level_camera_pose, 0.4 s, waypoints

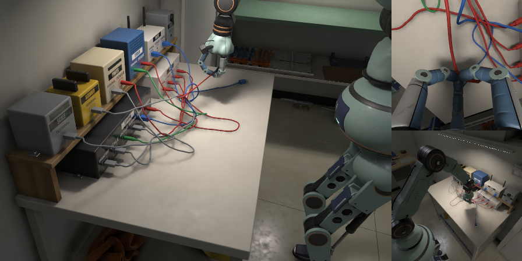R 84 471 1088, -9 100 2, -36 -5 93, 0, tips 0 -2 134, 10 6 131, -4 6 135. Base. Camera 565, 2 54 84, 100 -4 0
R521618522491600502464495593000t500500500i500500500m500500500 B500500500

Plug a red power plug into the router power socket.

R510611537477597506431479569004t500514488i489493490m518486483
